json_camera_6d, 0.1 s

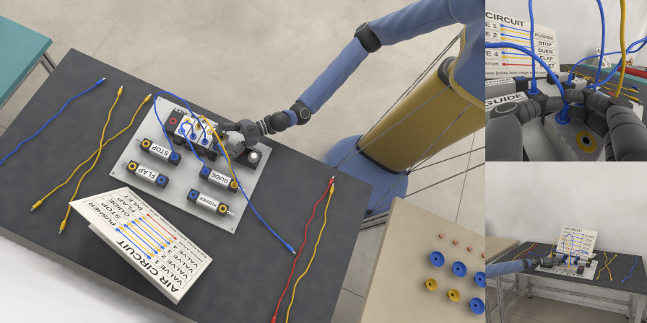R -106 -63 1254, -94 34 -7, -35 -92 18, 1, tips 0 -15 157, 15 5 158, -15 12 161. Base. Camera 1251, 10 -32 -94
{"arm": {"position": [-0.106, -0.063, 1.254], "rotation": [0.003, -0.193, -0.981, -0.346, -0.921, 0.180], "gripper": 0.001, "thumb": [0.000, -0.015, 0.157], "index": [0.015, 0.005, 0.158], "middle": [-0.015, 0.012, 0.161]}, "base": [0.000, 0.000, 0.000]}

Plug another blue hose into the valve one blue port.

{"arm": {"position": [-0.107, -0.061, 1.257], "rotation": [0.004, -0.193, -0.981, -0.347, -0.920, 0.180], "gripper": 0.000, "thumb": [0.000, -0.002, 0.150], "index": [0.015, -0.002, 0.153], "middle": [-0.015, -0.002, 0.153]}, "base": [0.000, 0.000, 0.000]}
